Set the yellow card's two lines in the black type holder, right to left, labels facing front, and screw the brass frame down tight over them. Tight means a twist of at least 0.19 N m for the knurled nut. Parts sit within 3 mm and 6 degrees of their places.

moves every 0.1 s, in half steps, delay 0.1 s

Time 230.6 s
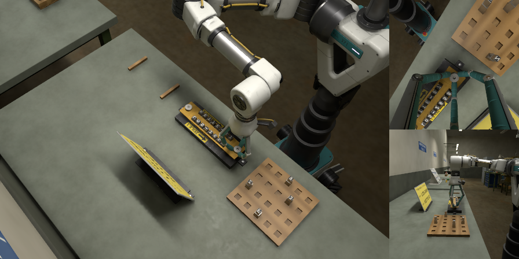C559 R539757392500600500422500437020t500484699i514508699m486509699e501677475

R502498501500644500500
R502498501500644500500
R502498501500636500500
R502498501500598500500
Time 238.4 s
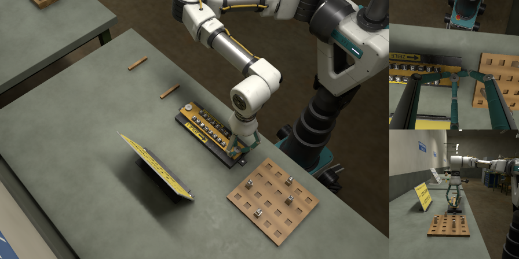C559 R539757392500600500523500403020t500484698i514508699m486509699e500681475

R503498499500642500500i485495495m512490495
R503498499500642500500e501490503
R502498501500644500500
R502498501500644500500e504482502
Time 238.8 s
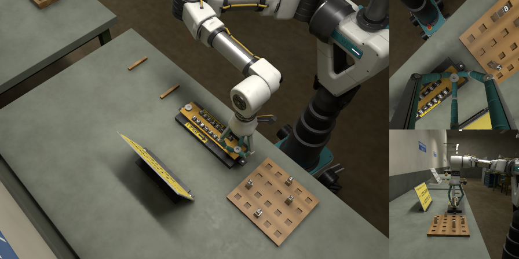C559 R539757392500600500437500422020t500483698i514508699m486509699e501678475

R502498501500644500500
R502498501500644500500
R503498499500644500500i483495494m511490495
R502498501500636500500e502488501
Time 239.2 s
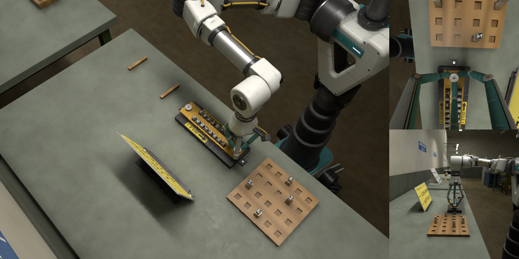C559 R539757392500600500400500493020t500483698i514508699m486509699e501676475

R502498501500598500500
R502498501500554500500i485495495
hold
hold
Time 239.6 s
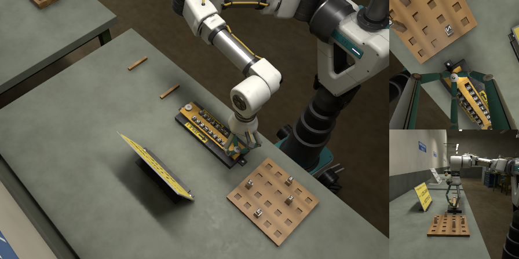C559 R539757392500600500406500535020t500483698i514508699m486508699e501675475

hold
hold
Rt501509498i486496496m511492496
Rt500504499i494498498m505497498
Rt500500499i501500500m499500500
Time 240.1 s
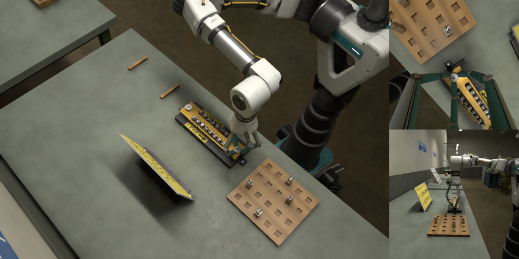C559 R539757392500600500406500535020t500482699i514508699m486508699e501675475

Rt500499500i501501500m499501500
Rt500499500i501501500m499501500
Rt500498500i501502500m498501500
Rt500498500i502502500m498501500
Rm498501500
Rt500501500m498501500
R503498499500468500500
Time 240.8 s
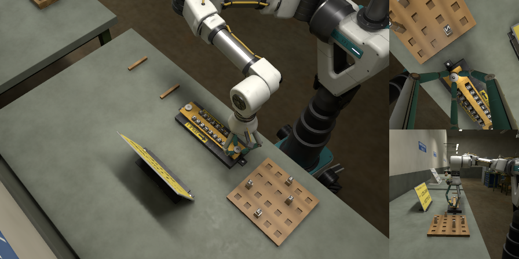C559 R539757392500600500406500535028t500479699i517510699m483510699e501675475

R503498499500424500500
R503498499500384500500i501500500
R503498499500366500500e498514499
R503500499500360500500
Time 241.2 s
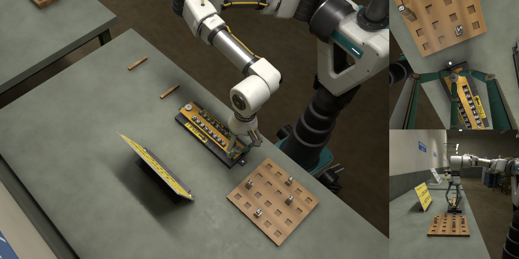C559 R539757392500600500400500504028t500480699i517510699m482511699e501676475

R503498499500358500500t500499500
R504498500500356500500i501501500e498512504
R504498500500356500500
R504498500499356502500i501501500
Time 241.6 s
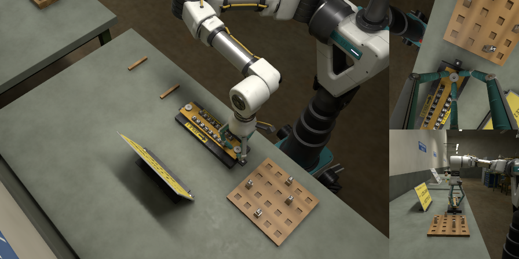C559 R539757392501600500435500424029t500479699i518511699m482510699e501678475

R503500499499356502500t500499500m499501500e499510502
R501500498500356500500i501500501m499501501
R503498499502356501500t500499501
R503498499502356501500m499501501
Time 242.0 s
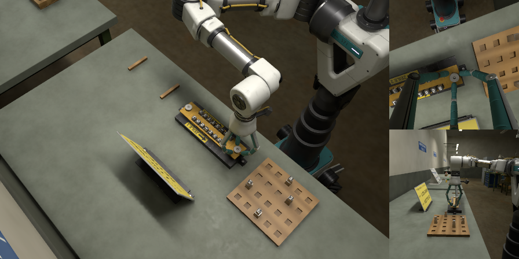C559 R539757392500600500501500400031t500478699i519511699m481511699e501679475

R503500499500356500500e498510504
R502500501500356500500m499501500
R502500501500358500500i500496499
R501500503500356500500i500493499
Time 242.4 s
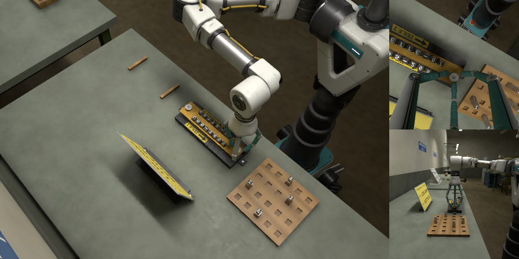C559 R539757391500600500580499440035t500478700i518519700m480511699e500682475

R500500504502356501500i501492499
R499500506501356503500i504489499e499510502
R502500501499356502500t500499500i502495500
R504500497500356500500i502498501
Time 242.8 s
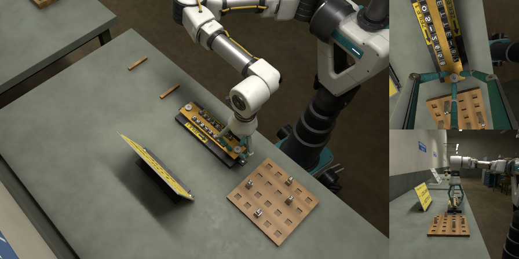C559 R539757392500600500599500517031t500478699i518511699m480512699e500683475

R504500497500356500500i501501501e499508502
R503498499500356500500
R503498499500356500500t500499500
R503500499500356500500i501501500m501500500
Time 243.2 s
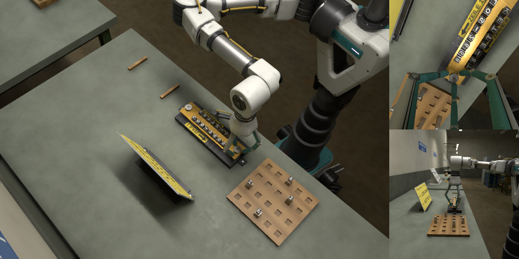C559 R539757392500600500563500577032t500478699i519511699m479511699e500684475

R503500499500358500500i501501500e499510502
R502500501500390500500t500501500m506503500
R502500501500434500500m502501500
hold
